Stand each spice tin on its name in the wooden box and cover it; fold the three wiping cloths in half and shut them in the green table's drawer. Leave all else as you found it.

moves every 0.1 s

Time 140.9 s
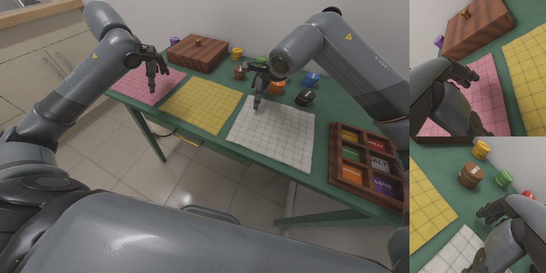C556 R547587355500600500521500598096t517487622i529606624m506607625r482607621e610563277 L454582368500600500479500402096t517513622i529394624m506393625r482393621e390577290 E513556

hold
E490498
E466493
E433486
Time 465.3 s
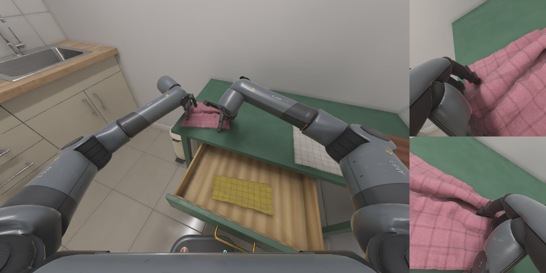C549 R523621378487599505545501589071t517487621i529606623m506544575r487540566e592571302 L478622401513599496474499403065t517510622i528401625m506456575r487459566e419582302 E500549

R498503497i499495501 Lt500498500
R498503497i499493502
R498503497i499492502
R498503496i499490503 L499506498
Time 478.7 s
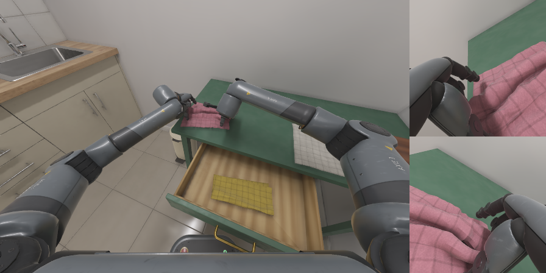C549 R527618388497597525546479586069t517489622i529605624m506544575r487540566e591568303 L477619400519597518478521405065t518507622i529395624m506456575r487459566e412589295 E500549

R500504500
R499504498 L499504499
R498504495 L498504498
R498504494
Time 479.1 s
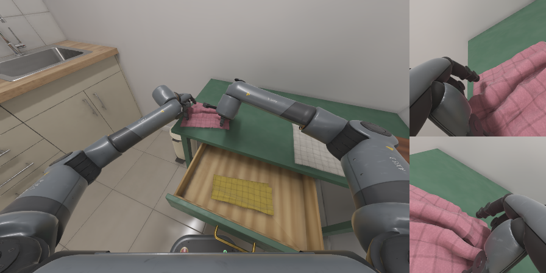C549 R527618386498597526546478586065t518494623i529605624m506544575r487540566e591568303 L477619399519597518478522405063t518506623i529395624m506456575r487459566e411589295 E500549

R497504493 L498504498
R497504492t500498500 L498504498
R496505492 L497505497
R496505492 L497505497
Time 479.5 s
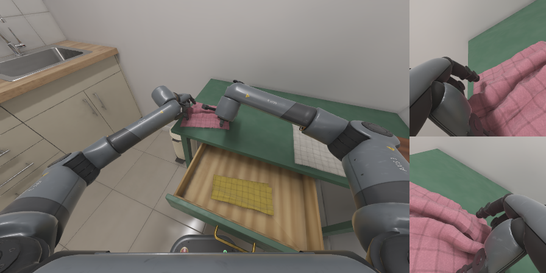C549 R526618384498596526547478586057t519501624i529605624m506544575r487540566e592568303 L476619398519597518478522405061t519503623i529395624m506456575r487459566e410590294 E500549

R496505491 L497504497
R496505491 L497504497
R495505491t498490498 L497505497
R496505491 L497505497
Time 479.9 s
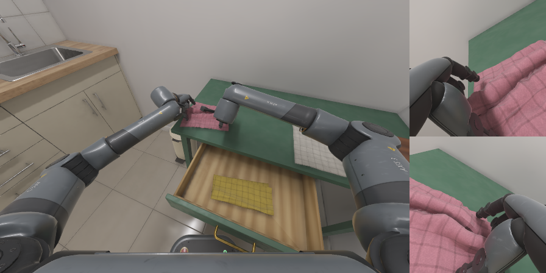C549 R525618381498596526547478586057t519502624i529605624m506544575r487540566e592568302 L476619397519597518478522405060t519502623i529395624m506456575r487459566e409590293 E500549

R496505491 L497504497t498506499
R496505491 L497504497
R495506491t497491498 L497505498
R495505491 L497505497
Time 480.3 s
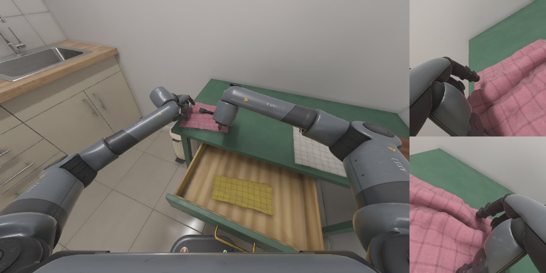C549 R523618378498596526547478586056t519502624i529605624m506544575r487540566e592568302 L475619397519597518478522405060t519502624i529395624m506456575r487459566e409590293 E500549

R495505490 L496504497t497506498
R496505491 L496504497
R496505491 L496505497
R496505490 Lt497506499
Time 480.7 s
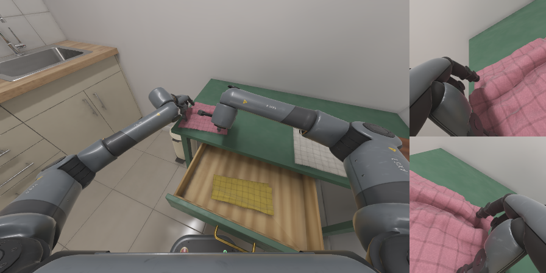C549 R522618375498596526547478586056t519503624i529605624m506544575r487540566e592568302 L474619395519597518478522405060t519502623i529395624m506456575r487459566e408590292 E500549

R496506491 L497504498
R496506491 L496504497
R495505490t498489498 L496505497t497506499
R496505490 L496505497t497506499
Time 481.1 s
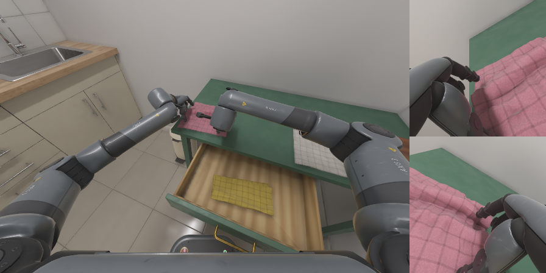C549 R521618372498596526547478586056t518502624i529605624m506544575r487540566e592568302 L474619395519597518478522405059t519501624i529395624m506456575r487459566e407590291 E500549

R496506491 L496504497
R496506491t499490498
R495505490 L497505498t497506498
R496505490 L497504497t497506498
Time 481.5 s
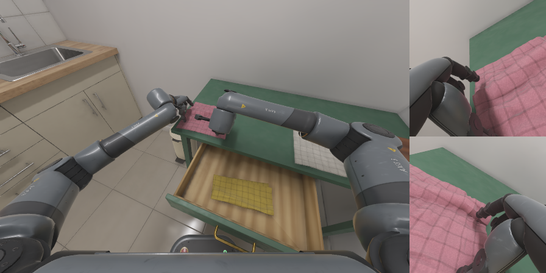C549 R520618369498596526547478586056t519502623i529605624m506544575r487540566e593569302 L473619394519597518478522405059t518501624i529395624m506456575r487459566e406591290 E500549

R496505492 L496504497
R497505495 Lt497505499
hold
hold
hold
Lt498505499
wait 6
Rt498490499
hold
hold
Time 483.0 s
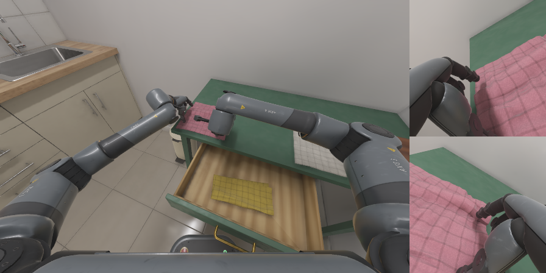C549 R519618368498596526547478586056t519503624i529605624m506544575r487540566e592569302 L473619393519597518478522405060t518502623i529395624m506456575r487459566e406591290 E500549

Lt499506499
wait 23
Lt498505499
R498506496
R498505494 L498504498
R497505493t498489498
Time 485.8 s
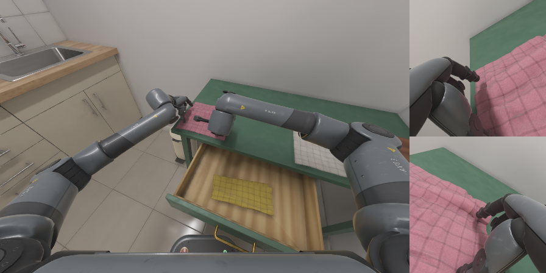C549 R519618367498596526547478586055t519503624i529605624m506544575r487540566e593569302 L473619393519597518478522405060t518502623i529395624m506456575r487459566e405591290 E500549

R497505493 L498504497
R496505492 L498504497
R496505492 L497504498
R496505492 L497504498
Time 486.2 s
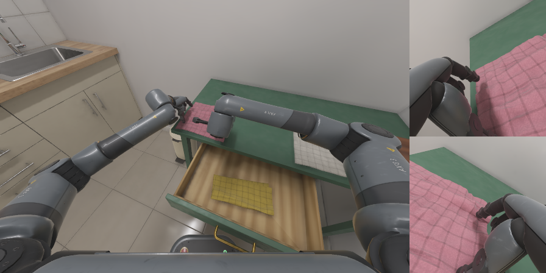C549 R518618365498596526547478585055t519503624i529605624m506544575r487540566e592569302 L472619392519597518478522405060t518502623i529395624m506456575r487459566e405591289 E500549

R497505492 L498504497
R497505492 L498504497
R497505493
R496505492 L498504498
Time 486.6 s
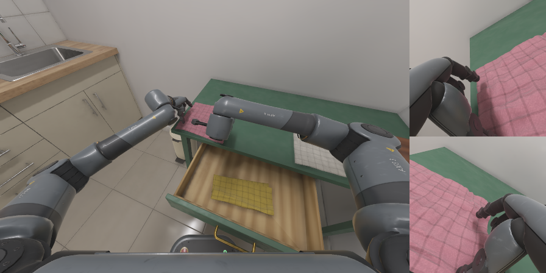C549 R517618362498596526547478585055t519503624i529605624m506544575r487540566e592569302 L472619392519597518478522405060t518502623i529395624m506456575r487459566e404591289 E500549

R496505492 L498504497
R497505493 L498504497t499506499
hold
hold
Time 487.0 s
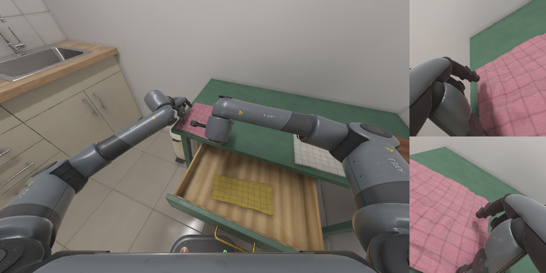C549 R517618361498596526547478585055t519503623i529605624m506544575r487540566e592569302 L472619391519597518478522405061t518503623i529395624m506456575r487459566e404591288 E500549

hold
hold
hold
hold
Rt497489498
hold
hold
Lt500505499
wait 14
R499500499 L499500500
R500495500e500492502 L499495500
R501491502t497493499e500486503 L500490501
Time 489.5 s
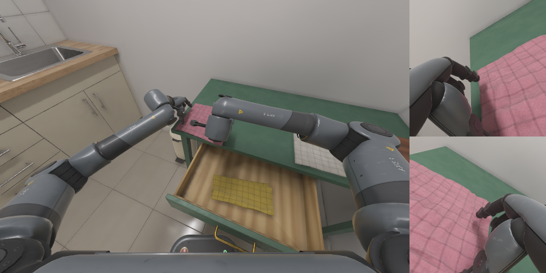C549 R517617360498597526547478586064t517495622i529605624m506544575r487540566e592568302 L472618391518597518478521405064t518507623i529395624m506456575r487459566e404590288 E500549

R501489502t499495500e499486503 L501488501t499505500
R501492501t500495500e499490502 Lt499505499
Rt501496500e501497500 L501498501t499505499
Rt501497500
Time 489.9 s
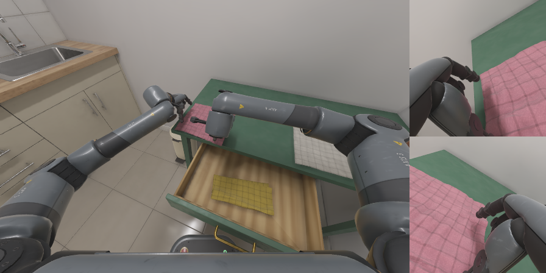C549 R517614361498597526546478586070t516488622i529605624m506544575r487540566e592564303 L472615391519597518478522405069t517512622i529395624m506456575r487459566e404589289 E500549

L500500500
R500500500
hold
Rt500504501i500498500 L499500500t500492502i500501501
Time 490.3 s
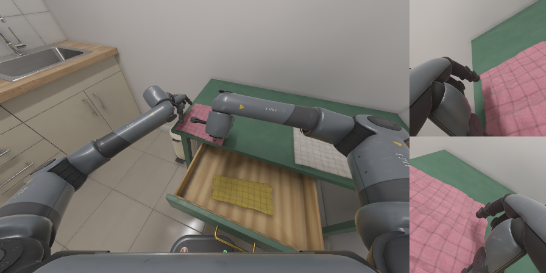C549 R517614361498597526546478586071t517487622i529605624m506544575r487540566e592564303 L472615391519597518478522405071t517513622i529395624m506456575r487459566e404589289 E500549

R500500502t500509502i499493501 Lt500486502i499507501
R501500503499500501500t500514502i499488501 L501500501499500500500t500482502i499511501
R503500505498500501500t500513501i499486501 L502500501497501501500t500486501i499514501
R505501507497501501500i499487500 L502501502496501501500t500489500i499512500
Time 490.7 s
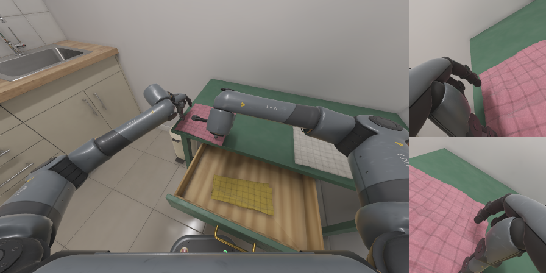C549 R518614363497597524547480586051t517500624i528591625m506544575r487540566e593564303 L472615392518597515477519404046t517495624i528409625m506456575r487459566e404589290 E500549

R505501508496501502500i499488500 L503501503496501501500t500495500i499511500
R505500510496500503500i499490500 L504501503496501501500t500493500i499510500
R505500510496500503500t500502498i500495500 L503501503495501502500t500493500i500501500m500500499
R506500510496501502500t500508499i500497500 L503501503495501502500t500501500i500501500m500501500
